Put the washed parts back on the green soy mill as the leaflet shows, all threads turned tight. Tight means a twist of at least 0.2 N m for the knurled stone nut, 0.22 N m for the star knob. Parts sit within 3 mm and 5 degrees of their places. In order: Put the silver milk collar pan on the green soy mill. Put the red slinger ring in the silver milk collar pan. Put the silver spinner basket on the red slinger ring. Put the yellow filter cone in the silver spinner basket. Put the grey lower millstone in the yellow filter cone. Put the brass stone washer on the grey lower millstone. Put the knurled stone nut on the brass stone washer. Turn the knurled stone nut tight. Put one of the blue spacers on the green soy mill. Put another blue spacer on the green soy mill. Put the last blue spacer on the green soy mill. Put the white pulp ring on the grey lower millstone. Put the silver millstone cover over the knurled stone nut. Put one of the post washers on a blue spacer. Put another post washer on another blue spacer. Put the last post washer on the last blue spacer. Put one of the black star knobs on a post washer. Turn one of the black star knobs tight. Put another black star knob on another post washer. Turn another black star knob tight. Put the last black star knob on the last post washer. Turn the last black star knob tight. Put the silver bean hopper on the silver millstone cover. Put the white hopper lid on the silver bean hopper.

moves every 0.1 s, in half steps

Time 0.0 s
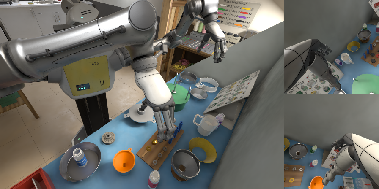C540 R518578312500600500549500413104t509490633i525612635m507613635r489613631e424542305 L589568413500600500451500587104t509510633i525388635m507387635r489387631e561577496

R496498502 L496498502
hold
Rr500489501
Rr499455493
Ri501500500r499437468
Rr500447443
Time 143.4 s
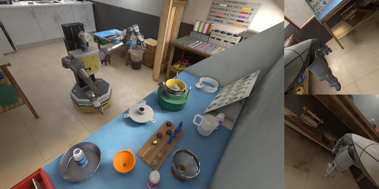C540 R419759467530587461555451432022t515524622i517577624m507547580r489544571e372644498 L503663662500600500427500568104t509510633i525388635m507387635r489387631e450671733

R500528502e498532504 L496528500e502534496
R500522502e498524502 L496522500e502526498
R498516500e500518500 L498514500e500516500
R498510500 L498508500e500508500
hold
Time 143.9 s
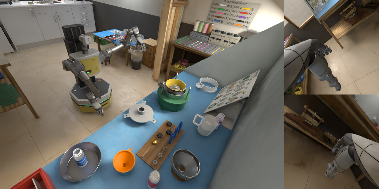C540 R419764467530587461555451432022t515524622i517577624m507547580r489544571e372649498 L503668662500600500427500568104t509510633i525388635m507387635r489387631e450677733

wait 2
Rt500499501i500502502
Rt498493507i498510509
Rt496481512i498523512
Rt495473509i500525508
Rt495474503i501519502
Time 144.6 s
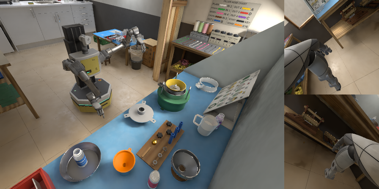C540 R419764467530587461555451432051t511506634i515600636m507547580r489544571e372650498 L503668662500600500427500568104t509510633i525388635m507387635r489387631e450677733

Ri501511499
Ri500506499
hold
hold
hold
R496502500502502500500
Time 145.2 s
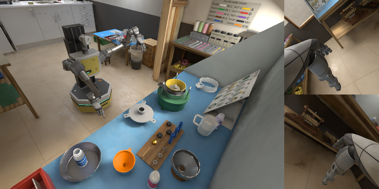C540 R419764467530587461555451432072t509490633i516610635m507547580r489544571e372650498 L503668662500600500427500568104t509510633i525388635m507387635r489387631e450677733

R494506499506506499500
R490512501510510497500
R486516502512514497500
R481522504517520496500
R479526506521524494500
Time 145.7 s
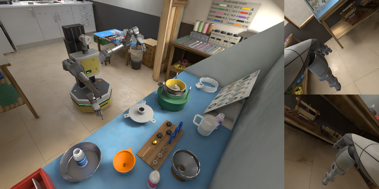C540 R415769468528590467543458420072t509490633i516610635m507547580r489544571e370652496 L503668662500600500427500568104t509510633i525388635m507387635r489387631e450677733

R477530508525528493500
R474534513529534493500
R472536519531538491500
R471538525533542489500
R473540529538546488500
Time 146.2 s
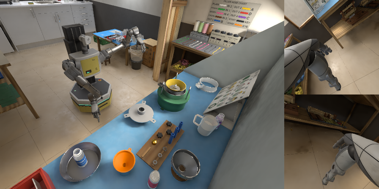C540 R408779474528595485508482402072t509490633i516610635m507547580r489544571e365658490 L503668662500600500427500568104t509510633i525388635m507387635r489387631e450677733

R474542535543550489500
R477538542546556487500
R483534548548560485500e471530475
R488530555550566483500
R498522558552570481500
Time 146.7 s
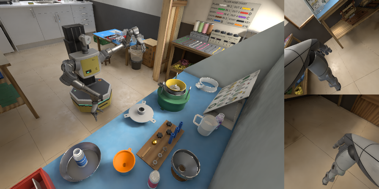C540 R404789488540591507453527416072t509490633i516610635m507547580r489544571e357666483 L503668662500600500427500568104t509510633i525388635m507387635r489387631e450677733

R508512559554574480500
R520502558558578480500
R536492560560580480500
R558480563565576479500
R578468563569572479500
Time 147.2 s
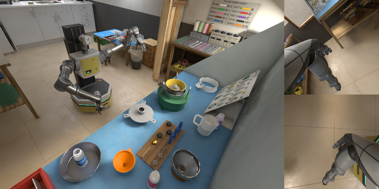C540 R416786505565575514425566492072t509490633i516610635m507547580r489544571e345677476 L503668662500600500427500568104t509510633i525388635m507387635r489387631e450677733

R595452556573568478500
R608432544575566476500
R611414518577568472500e453588489
R605400479580570470500e447590492
R593392436582572471500e444592498
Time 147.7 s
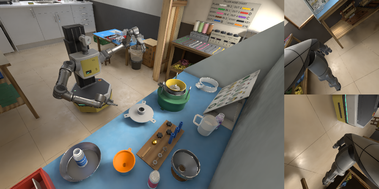C540 R446764508587549507465552578072t509490633i516610635m507547580r489544571e334697473 L503668662500600500427500568104t509510633i525388635m507387635r489387631e450678732

R581384398582570469500e447590504
R564392376580564462500e450602513
R546400372569554453500e461612522
R524418372556544446500e470624535
R497438359548544443500e475628546
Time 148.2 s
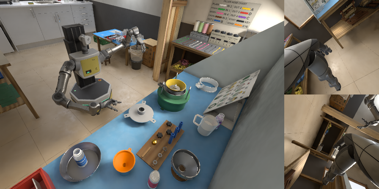C540 R459736474597516482520492598072t509490633i516610635m507547580r489544571e324721477 L503668662500600500427500568104t509510633i525388635m507387635r489387631e450677733

R463464335544550442500e472626553
R424496311542558446500e467622563
R379534294542566450500e462620572
R331574291541572456500e457614580
R286616300540578462500e454606588
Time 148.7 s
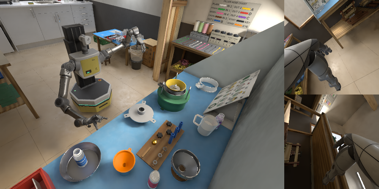C540 R426743419573494432552442562072t509490633i516610635m507547580r489544571e314750492 L503668662500600500427500568104t509510633i525388635m507387635r489387631e450677733

R244652320542584468500e452596593
R208680352541590472500e454586596
R193674385539592472500e463570586
R213628405538588466500e487548561
R272566417535578455500e517522528
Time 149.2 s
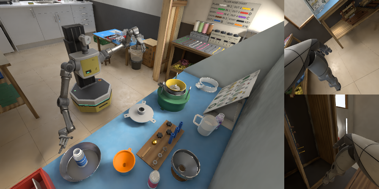C540 R347782383507515401550414491072t509490633i516610635m507547580r489544571e302768512 L503668662500600500427500568104t509510633i525388635m507387635r489387631e450677733

R332530432532566447500e538506504
R377522447528558443500e547498493
R404528460528550443500e548494487
R427536472528542443500e546492487
R446540482528536443500e542490486
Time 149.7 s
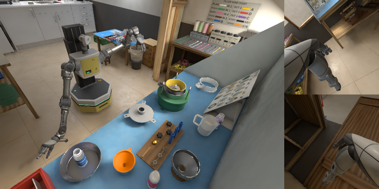C540 R316792372480545413488410457072t509490633i516610635m507547580r489544571e310767510 L503668662500600500427500568104t509510633i525388635m507387635r489387631e450677733

R467544490526528442500e539490488
R485542494524524442500e536488488
R498538498522520444500e532488487
R508532499518514448500e529490489
R514526500515512449500e527490491
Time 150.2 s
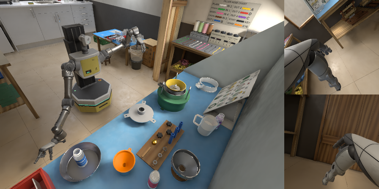C540 R314804371495567426438440449072t509490633i516610635m507547580r489544571e319765507 L503668662500600500427500568104t509510633i525388635m507387635r489387631e450677733

R520518498513510451500e523490490
R524512499509508455500e521490492
R524508499506506458500e519492494
R522502498506506460500e519492494
R520500498504504464500e517494496
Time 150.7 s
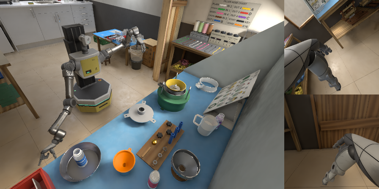C540 R322807371519569431417474451072t509490633i516610635m507547580r489544571e325763505 L503668662500600500427500568104t509510633i525388635m507387635r489387631e450677733

R520496498503504468500e513494495
R516496498503504472500e511494495
R514494498501502474500e510494497
R512494497498502478500e510496499
R508494499500502484500e508498499
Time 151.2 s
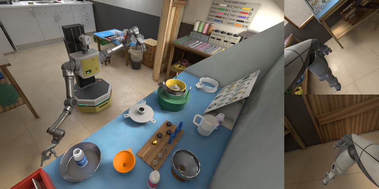C540 R327806370533564430412495454072t509490633i516610635m507547580r489544571e328761504 L503668662500600500427500568104t509510633i525388635m507387635r489387631e450677733

R506496499499502488500e506498499
R504496498499502490500
hold
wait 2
R498500502 L498500502
R500508502e502508500 L498508502e500510500
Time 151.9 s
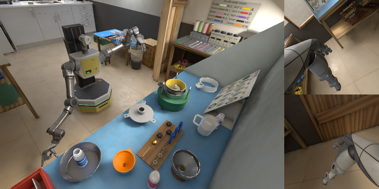C540 R327805370536562430411500454072t509490633i516610635m507547580r489544571e328761504 L503668662500600500427500568104t509510633i525388635m507387635r489387631e450677733

R500520500e502520498 L498520500e500520500
R500530500e502532498 L500530500e500530498
R498538500e500538498 L498538500e500538500
R500546500e498538498 L498546502e500546502
R500550500e496538496 L498550502e498548502
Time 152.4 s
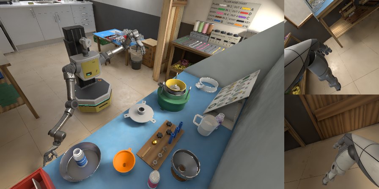C540 R328815370536562430411500454072t509490633i516610635m507547580r489544571e328769504 L503678662500600500427500568104t509510633i525388635m507387635r489387631e450687733

R500544500e498538498 L498544500e500542500
R500540500e500540500 L498538500e500538500
R500538500e502542500 L500538500e500538498
R500540502e502542500 L500540502e500542498
R500538502e500540500 L498536502e502538498
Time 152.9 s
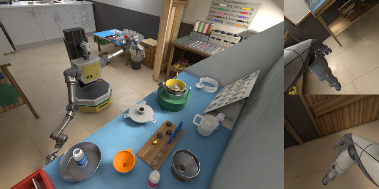C540 R328827370536562430411500454072t509490633i516610635m507547580r489544571e328781504 L503690662500600500427500568104t509510633i525388635m507387635r489387631e450698733

R498538500e500538498 L498538500e500538500
R498536500e500540498 L498536500e500538500
R500538500e500540500 L500538502e500540500
R500540500e500540500 L498538500e500540500
R500540500e500540500 L498540500e500540500
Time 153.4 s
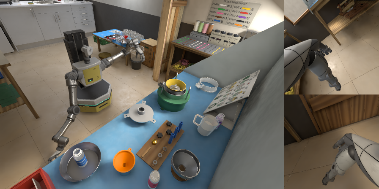C540 R328838370536562430411500454072t509490633i516610635m507547580r489544571e328792504 L503701662500600500427500568104t509510633i525388635m507387635r489387631e449709733

R500538500e500542500 L498538500e500538498
R500540500e500542500 L500540502e500542500
R500542502e500542500 L500540500e502542498
R500538502e500540500 L498538500e500538498
R500538500e500538500 L498536500e500538500
